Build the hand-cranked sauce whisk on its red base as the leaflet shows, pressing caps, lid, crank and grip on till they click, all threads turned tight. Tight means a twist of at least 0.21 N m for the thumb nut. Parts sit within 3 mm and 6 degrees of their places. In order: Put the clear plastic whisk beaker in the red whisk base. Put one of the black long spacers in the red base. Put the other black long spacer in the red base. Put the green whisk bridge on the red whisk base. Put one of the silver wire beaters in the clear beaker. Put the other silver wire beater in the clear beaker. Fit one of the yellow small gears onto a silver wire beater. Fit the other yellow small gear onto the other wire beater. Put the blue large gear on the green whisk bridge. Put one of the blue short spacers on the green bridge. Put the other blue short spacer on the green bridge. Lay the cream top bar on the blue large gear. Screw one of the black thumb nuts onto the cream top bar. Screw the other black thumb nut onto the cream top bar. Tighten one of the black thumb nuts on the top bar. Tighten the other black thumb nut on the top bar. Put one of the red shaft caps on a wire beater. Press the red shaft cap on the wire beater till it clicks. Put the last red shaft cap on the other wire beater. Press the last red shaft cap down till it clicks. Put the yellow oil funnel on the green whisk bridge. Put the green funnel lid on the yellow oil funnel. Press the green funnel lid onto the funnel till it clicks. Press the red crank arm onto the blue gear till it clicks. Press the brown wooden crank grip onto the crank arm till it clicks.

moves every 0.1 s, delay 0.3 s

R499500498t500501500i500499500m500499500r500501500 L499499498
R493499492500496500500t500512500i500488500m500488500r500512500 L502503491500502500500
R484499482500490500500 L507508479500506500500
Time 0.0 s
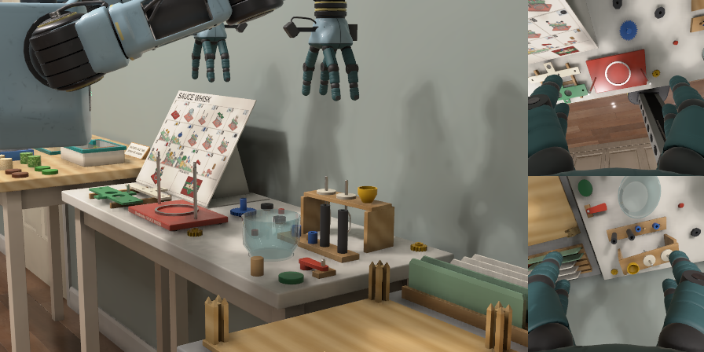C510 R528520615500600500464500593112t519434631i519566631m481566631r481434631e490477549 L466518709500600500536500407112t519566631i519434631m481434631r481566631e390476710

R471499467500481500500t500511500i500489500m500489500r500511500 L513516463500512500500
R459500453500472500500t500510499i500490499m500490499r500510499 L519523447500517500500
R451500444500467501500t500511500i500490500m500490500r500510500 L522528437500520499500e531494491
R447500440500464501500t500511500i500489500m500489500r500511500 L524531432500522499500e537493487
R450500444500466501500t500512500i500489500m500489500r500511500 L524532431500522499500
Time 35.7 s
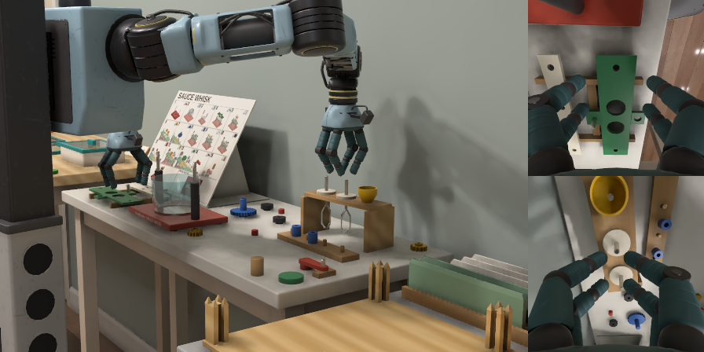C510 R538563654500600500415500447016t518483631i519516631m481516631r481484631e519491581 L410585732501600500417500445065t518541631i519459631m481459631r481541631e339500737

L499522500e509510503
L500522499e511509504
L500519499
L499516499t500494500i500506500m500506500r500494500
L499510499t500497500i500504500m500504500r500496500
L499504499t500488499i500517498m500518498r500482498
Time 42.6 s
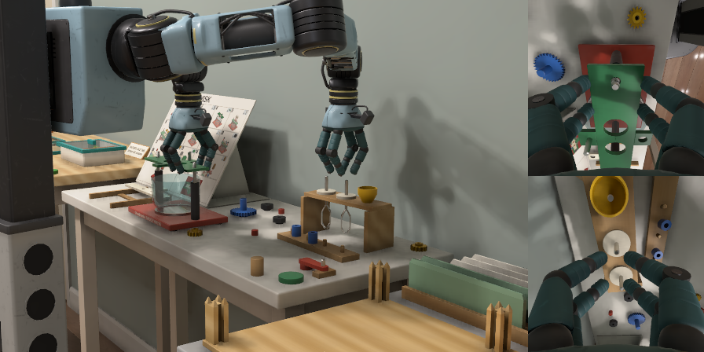C510 R538563653500600500415500447016t518483631i519516631m481516631r481484631e519491581 L455568684500600502416501446049t518532630i519467631m481467631r481533631e403492734

L498511500
L498507500
hold
hold
hold
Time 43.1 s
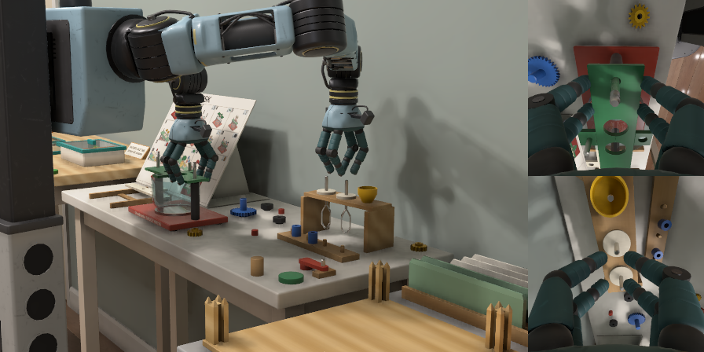C510 R538563654500600500415500447016t518483631i519516631m481516631r481484631e519491581 L455574684500600502416501446049t518532630i519467631m481467631r481533631e404494734

R498508500500499500500 Lt500478494i500537486m500537486r500464487
R497516501 Lt500480495i500534488m500534488r500467489
R497521501 Lt500481496i500532490m500531490r500469490
R497518501500500499500t500506500i500495500m500495500r500505500 Lt500482497i500530491m500530491r500471492
R498511500 Lt500483497i500529492m500529492r500472492
R498505499t500506500i500495500m500495500 Li500528492m500528492
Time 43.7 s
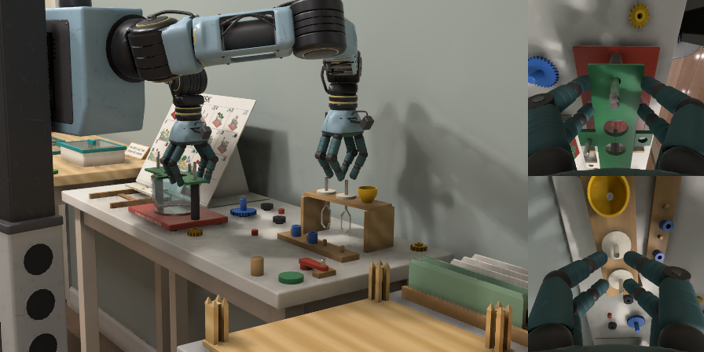C510 R538568654500600500416500446016t518483631i519516631m481516631r481484631e519492582 L455574684500600502416501446049t518533630i519467631m481467631r481533631e404494734

Rt500506500i500495500m500495500r500505500 Lt500484497i500527492m500527492r500473493
Rt500506500i500495500m500495500r500505500 Lm500527493
Rt500501500i500499500m500495500r500505500 Li500527493r500474493
Rt500500499m500495500r500505500 Lm500526493
Rt500506498i500494498m500496499r500503499 Li500526493
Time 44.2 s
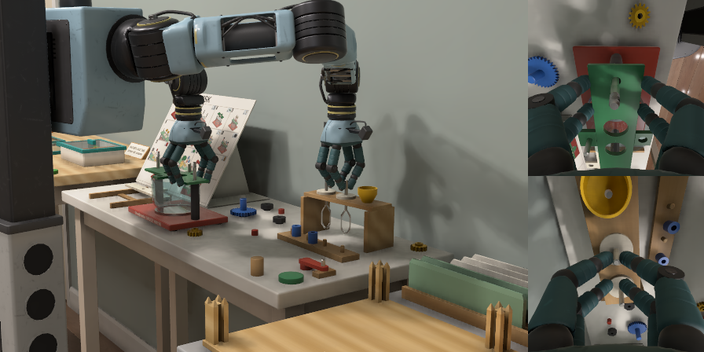C510 R538571654500600500416501446004t518491632i519511632m481510631r481490631e519493582 L455574684500600502416501446050t518533630i519467631m481467631r481533631e404494734

Rt500512495i500485493m500488494r500511494
Rt500517492i500477488m500481488r500519489
R499497500t500518491i500474486m500478486r500521487 Lt500488499i500520496m500520496r500480496
R498487500m500479487 L499498500t500496500i500507499m500507499r500493499
R499475500t500516492 L499496500t500501500i500499500m500499500r500501500
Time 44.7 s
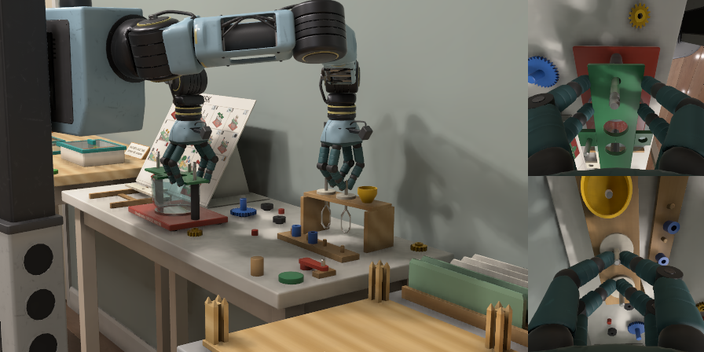C510 R538571654500600500416500446001t518493631i519510631m481505630r481494630e519493582 L455574684500600502416501446050t518533630i519467631m481467631r481533631e404494734

R498464500 L499492500t500503500i500497500m500497500r500503500
R498458500t500511495i500481491m500486493r500513493 L498488500t500505500i500495500m500495500r500505500
R498455500t500513494i500479489m500484491r500516491e497484498 L497479503500499500500t500507500i500493500m500493500r500507500
R498455501t500515493i500476488m500482490r500518490 L496473508500497500500t500496500i500504500m500505500r500496500
R496456502499498500500t500516492i500474486m500480488r500520488 L492475523500491500500t500495500i500505500m500505500r500495500
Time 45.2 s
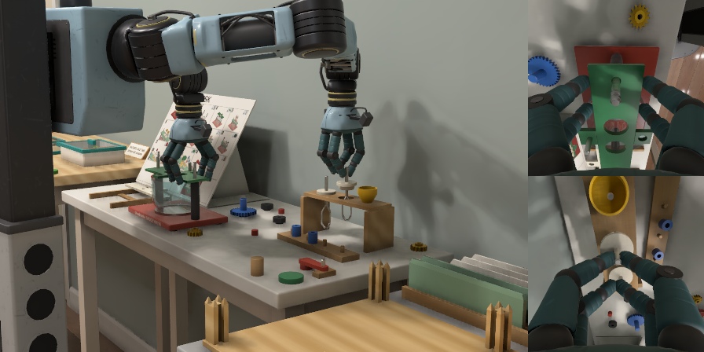C510 R538560654500600501416501446001t518493631i519510631m481505630r481494630e518490580 L455572684500600502416501446056t518536631i519464631m481464631r481536631e404492734

R490459505499496500500 L488481540500485500500t500493500i500505500m500505500r500495500
R475467512499489500500 L483486556499478500500t500495500i500505500m500505500r500495500
R457476521500481500500 L479487567499474500500t500495500i500505500m500505500r500495500
R442486528500474500500 L477487573500472500500t500499500i500501500m500501500r500499500
R433493532500470500500e499488529 L477487574500472500500t500493499i500511498m500510498r500489498e447498509
